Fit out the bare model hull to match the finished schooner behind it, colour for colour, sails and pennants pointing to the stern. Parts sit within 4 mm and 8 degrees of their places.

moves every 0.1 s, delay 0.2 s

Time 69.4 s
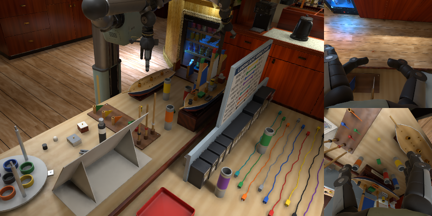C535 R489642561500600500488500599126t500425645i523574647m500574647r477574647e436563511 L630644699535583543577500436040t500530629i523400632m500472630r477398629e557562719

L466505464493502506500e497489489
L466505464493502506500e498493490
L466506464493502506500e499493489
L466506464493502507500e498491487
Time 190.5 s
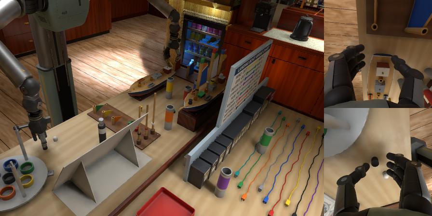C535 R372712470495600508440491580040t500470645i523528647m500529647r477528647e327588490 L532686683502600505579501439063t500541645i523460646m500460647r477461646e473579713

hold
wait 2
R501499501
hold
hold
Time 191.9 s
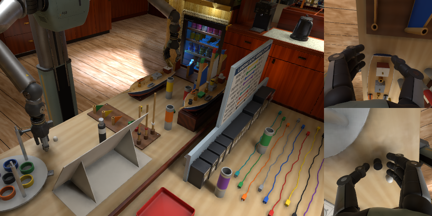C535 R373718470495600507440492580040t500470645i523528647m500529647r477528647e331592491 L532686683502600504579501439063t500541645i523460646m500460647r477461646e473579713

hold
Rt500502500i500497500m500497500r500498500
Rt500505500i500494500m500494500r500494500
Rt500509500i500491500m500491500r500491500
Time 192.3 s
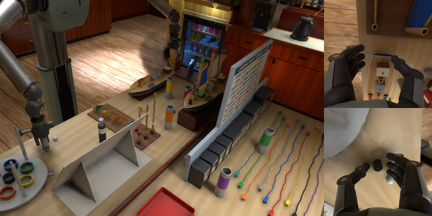C535 R373719470495600507440492580040t500470645i523528647m500529647r477528647e331592491 L532686683502600504579501439063t500541645i523460646m500460647r477461646e473579713

Rt500511500i500489500m500489500r500489500
Rt500512500i500488500m500488500r500488500
Rt500502499i500498499m500498499r500499499
Rt500505498i500496499m500496499r500497499
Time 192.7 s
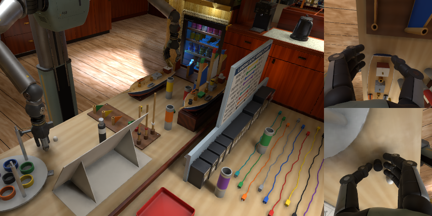C535 R373719470495600507440492580022t500479645i523519647m500519647r477519647e331592491 L532686683502600504579501439063t500541645i523460646m500460647r477461646e473579713

Rt500501500i500497500r500497500
Rt500501500i500499500m500499500r500499500
Rt500503499i500499499m500498499r500499499
Rt500507498i500498499m500496499r500498499
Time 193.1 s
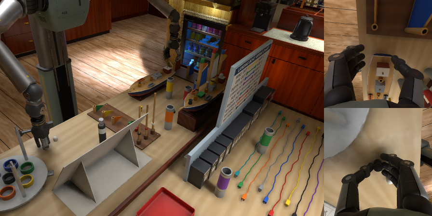C535 R373719470495600507440492580015t500483644i523514646m500516647r477515646e331592491 L532686683502600504579501439063t500541645i523460646m500460647r477461646e473579713

Rt500508497i500497499
Rm500495498
Ri500498499m500493497r500498499
R499498500t500505499r500498500
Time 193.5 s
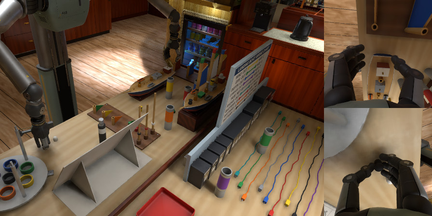C535 R373719470495600507440492580013t500485644i523512646m500516647r477513646e331592491 L532686683502600504579501439063t500541645i523460646m500460647r477461646e473579713

R499494500m500492498
R499488501
R499485501i500499500
R500485501e499491499
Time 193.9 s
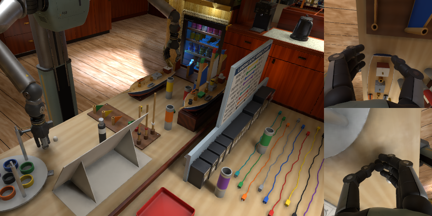C535 R373717470495600507440492580013t500486644i523510645m500516647r477511645e331592491 L532686683502600504579501439063t500541645i523460646m500460647r477461646e473579713

Rt500505498m500491497
R499497501
hold
hold
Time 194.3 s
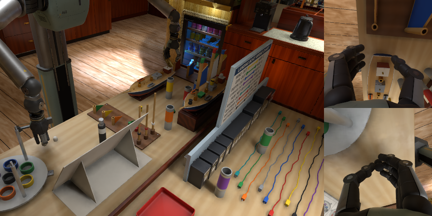C535 R373713470495600506440492580013t500486644i523509645m500516647r477511645e329588490 L532686683502600504579501439063t500541645i523460646m500460647r477461646e473579713

R506489508
R513479517500499500500
R521480528
R528485537500499501500
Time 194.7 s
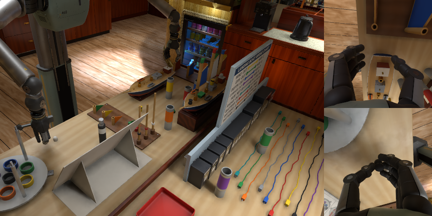C535 R375710472496600507440492580013t500486644i523509645m500516647r477511645e328588490 L532686683502600505579501439063t500541645i523460646m500460647r477461646e473579713

R532489541500499501500
R533491542500498500500e527499499
R532491542 Le501498496
R531490541500499501500
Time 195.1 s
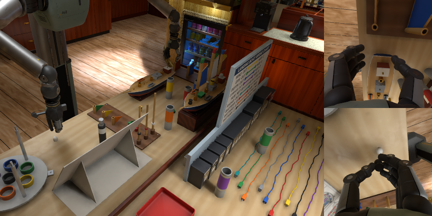C535 R386704486495600506439492579013t500486644i523509645m500516647r477511645e332586490 L532686683502600504579501439063t500541645i523460646m500460647r477461646e473579713

R532490542500499501500
R531491542500499500500
R533490542500499500500
R532491541500498500500
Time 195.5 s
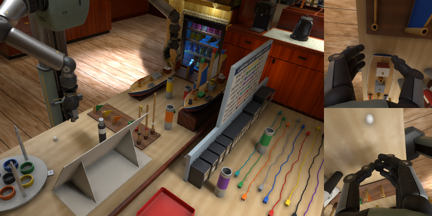C535 R402700506494600506437492577013t500486644i523509645m500516647r477511645e345585491 L532686683502600504579501439063t500541645i523460646m500460647r477461646e473578712

R532491542
R531491541500499500500
R532490542500499500500
R531491541500499501500e545500521
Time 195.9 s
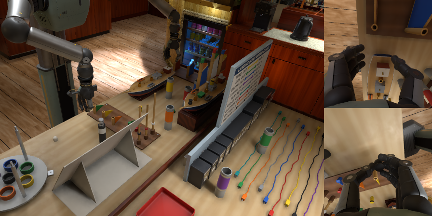C535 R414697522493600505436492576013t500486644i523509645m500516647r477511645e360586494 L532686683502600504579501439063t500541645i523460646m500460647r477461646e473578712

R532490541e546497524
R532490541499499500500e542500526
R531491541499498500500e539502528
R531490541e539498531
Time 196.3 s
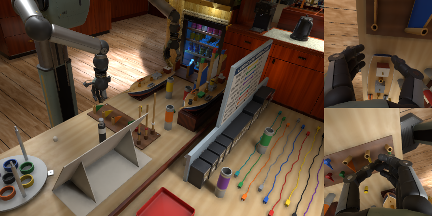C535 R430692543492600505435491575013t500486644i523509645m500516647r477511645e379586503 L532686683502600504579501439063t500541645i523460646m500460647r477461646e473578712

R531490541500499500500i500499500m500490496r500499499e541489536
R532490541e539488539
R532491540500499499500e534496539
R531491541500498500500e531495543
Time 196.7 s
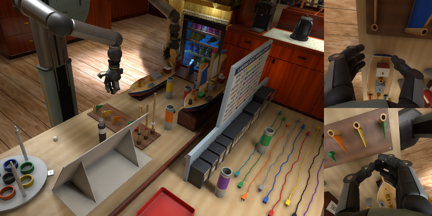C535 R444688562491600504433491574012t500486644i523509645m500516647r477510645e396584517 L532686683502600504579501439063t500541645i523460646m500460647r477461646e473578713

R531492541e532490549
R531495541
R530501539499499499500
R526509535
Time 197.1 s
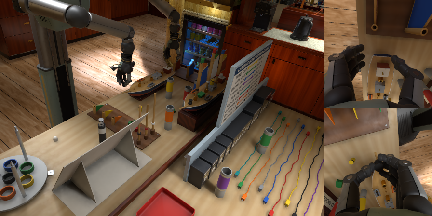C535 R458685580491600504432491573012t500486644i523508645m500516647r477510644e410581535 L532686683502600504579501439063t500541645i523460646m500460647r477461646e473578713

R519516525500499499500
R509519514
R503513505
hold
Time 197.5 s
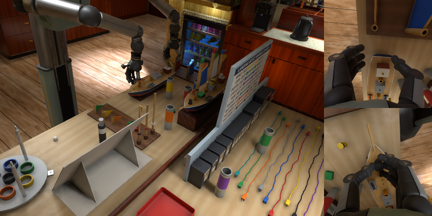C535 R469690594491600503431491572012t500486644i523508645m500516647r477510644e417585556 L532686683502600504579501439063t500541645i523460646m500460647r477461646e473578713

hold
hold
hold
hold
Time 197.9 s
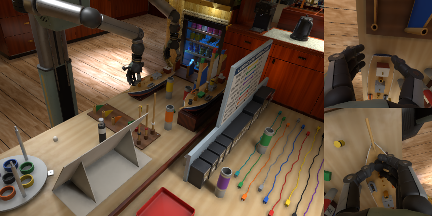C535 R469693594491600503431492572012t500486644i523508645m500516647r477510644e418587559 L532686683502600504579501439063t500541645i523460646m500460647r477461646e473578713

R498499499
R497499499
R497499499
hold
